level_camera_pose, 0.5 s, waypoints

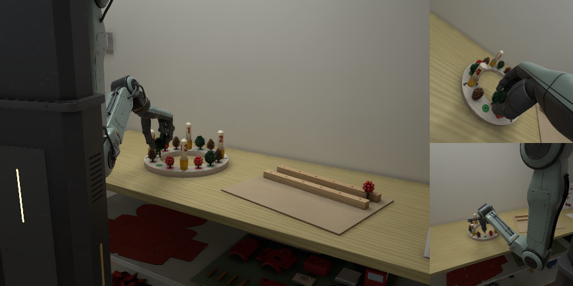R -194 397 1456, 9 99 12, 62 -16 77, 34, tips 20 29 149, 31 82 150, 9 83 150, -13 52 67. Base. Camera 506, 0 26 96, 100 -1 0
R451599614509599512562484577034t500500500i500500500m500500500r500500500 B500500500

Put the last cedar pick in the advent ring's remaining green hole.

R451605614507599512562486577020t501511498i499493498m500496499
